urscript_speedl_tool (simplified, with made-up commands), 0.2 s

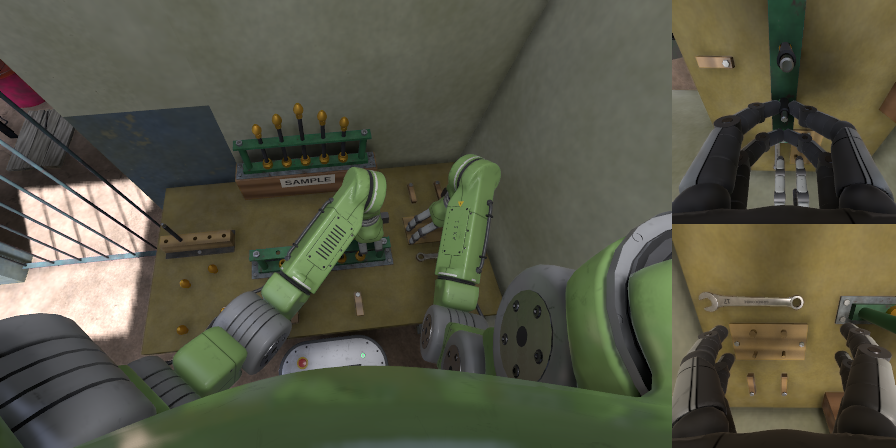R 273 764 346, 0 100 0, -99 0 -14, 126, tips 19 -71 147, 18 72 147, -18 72 147, -18 -71 147. L 86 741 308, 15 99 2, -11 0 99, 5, tips 18 11 146, 18 -11 146, -18 -5 144, -18 5 144. Base. Camera 883, 0 90 43, 100 0 0

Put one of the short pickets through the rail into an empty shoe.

right: speedl(in_tool([0.004, 0.016, -0.063, 0.00, -0.05, -0.06]), a=5)
right: rq_move(39)
right: set_thumb([0.000, 0.031, 0.001])
right: set_index([0.000, -0.041, 0.001])
right: set_middle([0.000, -0.041, 0.001])
right: set_ring([0.000, 0.041, 0.001])
left: speedl(in_tool([0.000, 0.000, 0.002, 0.00, 0.00, 0.00]), a=5)
left: rq_move(242)
left: set_thumb([0.000, 0.051, 0.020])
left: set_index([0.000, -0.071, 0.030])
left: set_middle([0.000, -0.067, 0.030])
left: set_ring([0.000, 0.065, 0.030])
set_base([0.000, 0.000, 0.00])
